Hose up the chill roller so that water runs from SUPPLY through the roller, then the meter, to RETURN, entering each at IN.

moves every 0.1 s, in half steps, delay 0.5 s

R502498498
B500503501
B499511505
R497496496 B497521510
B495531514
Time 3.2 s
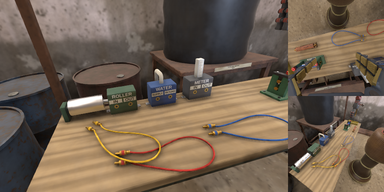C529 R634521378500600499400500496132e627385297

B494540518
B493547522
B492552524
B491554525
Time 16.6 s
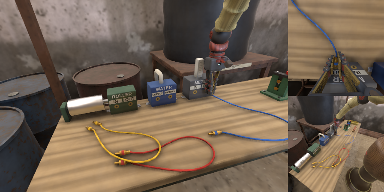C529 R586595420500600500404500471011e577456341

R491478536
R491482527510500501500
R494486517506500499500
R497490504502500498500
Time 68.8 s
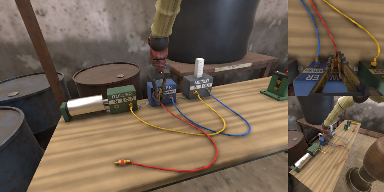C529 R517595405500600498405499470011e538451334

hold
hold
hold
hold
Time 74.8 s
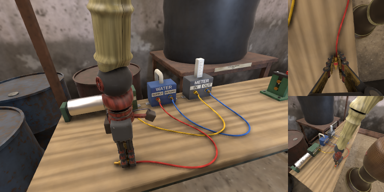C529 R484602328500600499511499401011e508434302

R491462538500538498500
R488470544500538500500
R486478546500538500500
R486486548500538500500
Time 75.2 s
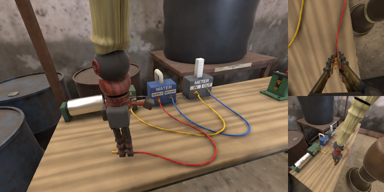C529 R483594330499600500502500400011e510428300

R486492550500538500500
R486496550502540502500
R486496550502540502500
R486496550500538500500
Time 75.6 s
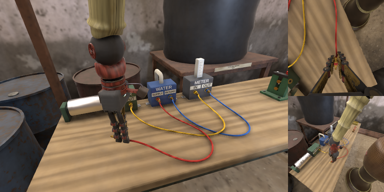C529 R481587339500600499474500403011e512425301

R484496550500538500500
R486500550502538500500
R486500550502538502500
R486502550500540502500
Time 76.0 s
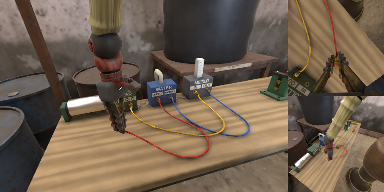C529 R477586351500600500445500417011e512428306

R486506550500540502500
R488510548500538500500
R488510544502534500500
R489510542502530500500
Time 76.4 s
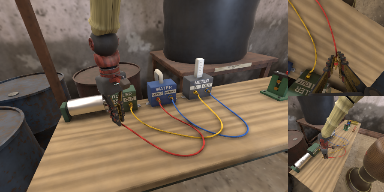C529 R474587361501600499426500433011e511432310

R489514542500522502500
R489516542500512502500
R493514535
R495508525502502500500
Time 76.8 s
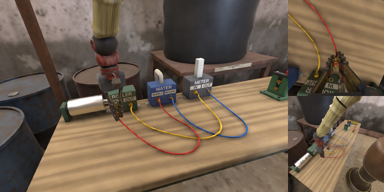C529 R471589372500600499410500457011e510439315

R499500510
hold
R502494498
hold
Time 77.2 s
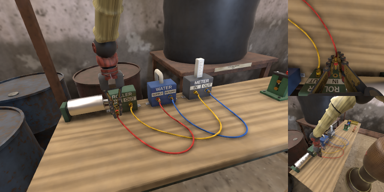C529 R468593381500600499405500469011e509447320

hold
hold
R501498508
R498498518
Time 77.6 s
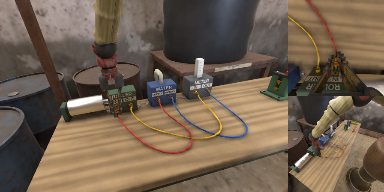C529 R467594384500600499405500470011e509450321

R497498521
R498496516
R500496514
R500494512
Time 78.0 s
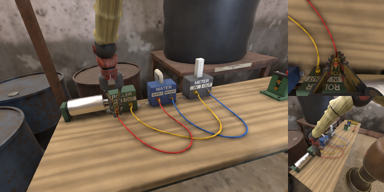C529 R467594384500600499405500470011e509451321

R498494512502500502500
R498492514
R498492514504500501500
hold
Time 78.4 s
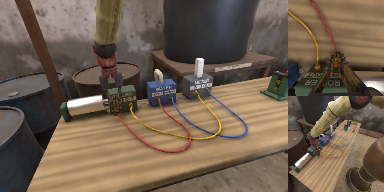C529 R466594388500600499405500470011e509453323

hold
R496492517504500503500
R495490521506500503500
R495488523
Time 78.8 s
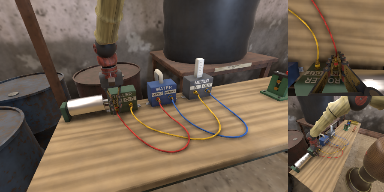C529 R466594390500600498405500470011e509455324

R493486527508500503500
R492484533
R491482538511500505500
R490480544
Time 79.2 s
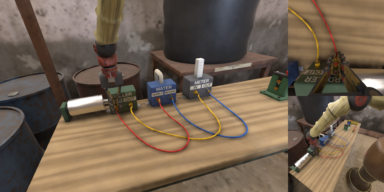C529 R466594391500600499405500470011e509456324

R488480548513502504500
R488478548515502504500
R491480538
R494482529511500505500
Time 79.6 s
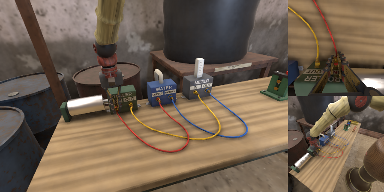C529 R465594391500600499405500470011e509458325

R496486519506500503500
R499490508502500502500
R502494498500500500500
R504494497
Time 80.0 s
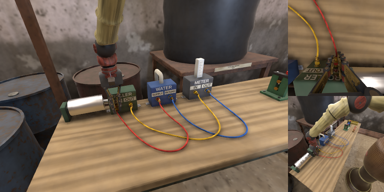C529 R465595392500600500405500470011e509459325

R504494497
hold
hold
R504494497500500500520
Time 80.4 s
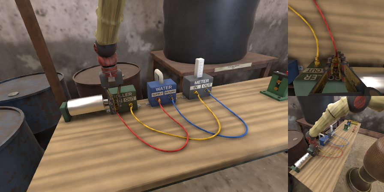C529 R465595392500600499405500470011e509458325

hold
hold
hold
hold
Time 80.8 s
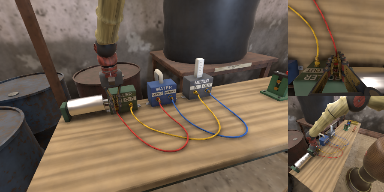C529 R465595392500600499405500470011e509457325

hold
hold
hold
R503490494
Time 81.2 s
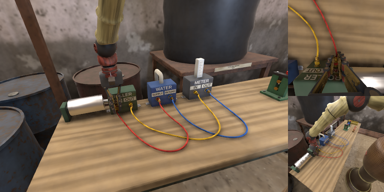C529 R465594392500600499405500470016e509456324

R504476487
R507458477
R511440462
R515432448500500500535
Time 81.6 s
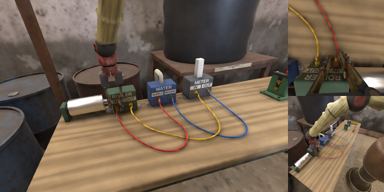C529 R465594392500600499405500470031e509456324

R518426435
R519432431500500500500
R519438431
R516450439
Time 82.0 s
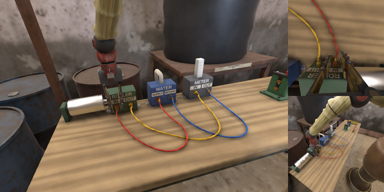C529 R466589389500600499405500470031e510451323

R514458450
R511468462
R509476475
R506486483500500500500
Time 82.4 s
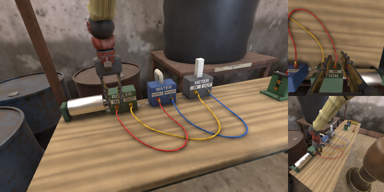C529 R469575376499600500405499470034e512433314

hold
hold
hold
hold
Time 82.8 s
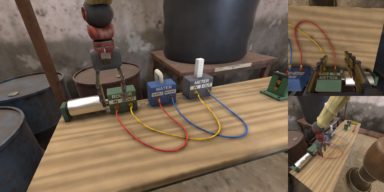C529 R471567366499600500405500470066e515422307

hold
hold
hold
hold
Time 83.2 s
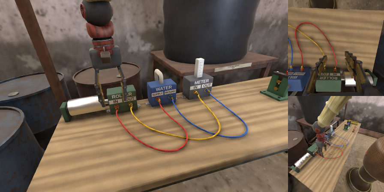C529 R471566365500600500405500470066e515420305

hold
hold
hold
hold
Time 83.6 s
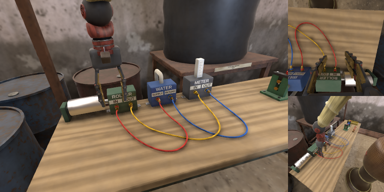C529 R471566365500600500405500470066e515420305

hold
hold
hold
hold
